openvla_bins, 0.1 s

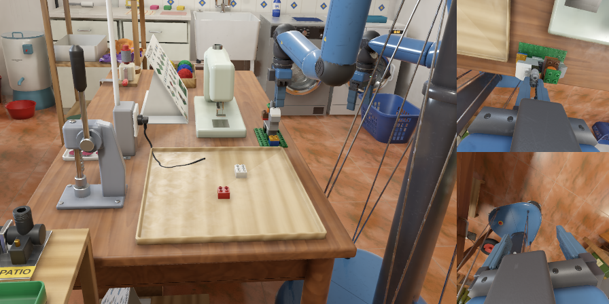R 476 -177 1502, -4 90 43, 73 -27 63, 94. L 173 -171 1407, -4 90 43, -9 -43 90, 15. Base. Camera 1353, 4 -90 -43

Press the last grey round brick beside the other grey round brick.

128 128 128 128 128 128 255 128 127 127 128 128 127 18 128 128 128
